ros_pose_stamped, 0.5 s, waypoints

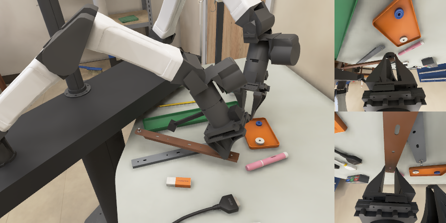R 471 79 44, 53 13 -84, -28 96 -3, 26. L 464 212 78, 12 -55 -82, 98 20 1, 24. Camera 688 -361 544, -54 59 -60, 77 63 -8
right_pose: {position: {x: 0.4705, y: 0.0794, z: 0.0445}, orientation: {x: -0.139, y: 0.948, z: 0.027, w: 0.285}}
right_gripper: {position: 0.0255}
left_pose: {position: {x: 0.4641, y: 0.2124, z: 0.0780}, orientation: {x: 0.606, y: 0.738, z: -0.182, w: 0.234}}
left_gripper: {position: 0.0238}

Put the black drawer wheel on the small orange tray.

right_pose: {position: {x: 0.4100, y: 0.1441, z: 0.0478}, orientation: {x: -0.311, y: 0.903, z: 0.092, w: 0.282}}
right_gripper: {position: 0.0155}
left_pose: {position: {x: 0.4836, y: 0.2440, z: 0.0459}, orientation: {x: 0.625, y: 0.723, z: -0.195, w: 0.221}}
left_gripper: {position: 0.0138}
